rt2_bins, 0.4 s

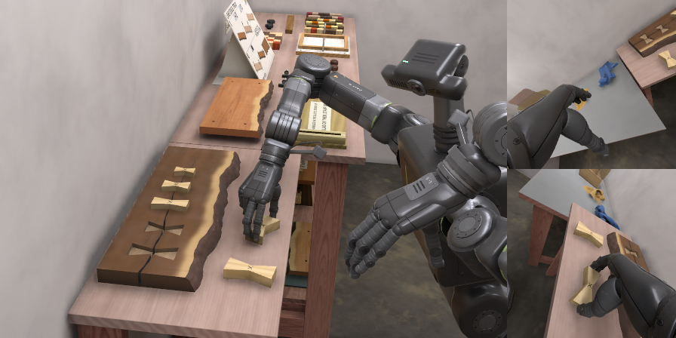R 444 -60 26, 0 0 -100, 54 84 0, 76, tips 15 3 125, 23 94 126, 6 94 125, -10 40 63, -21 39 57. L 307 447 290, 0 0 -100, -100 0 0, 96, tips 15 12 123, 21 -106 124, 4 -106 125, -13 -107 122, -28 -104 102. Base. Camera 548 1131 779, -6 -89 -46, -100 5 3

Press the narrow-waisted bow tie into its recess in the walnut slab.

0 133 128 153 128 129 122 94 128 129 127 128 126 127 127 126 128 128 128 126 128 128 126 128 128 128 128 128 128 0 128 128 128 128 128 128 128 128 128 128 128 128 128 128 128 128 128 128
